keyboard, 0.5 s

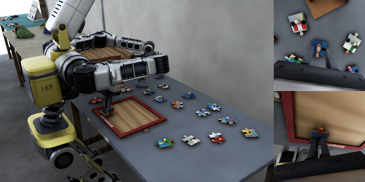R -175 638 1124, -13 97 -22, 86 0 -51, 10. L 0 633 1460, -25 97 8, 32 1 95, 34. Base. Camera 1486, -2 44 90, 100 4 0

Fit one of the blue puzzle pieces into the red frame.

R> f2 s1 i2 e2 l1 x10 L> f12
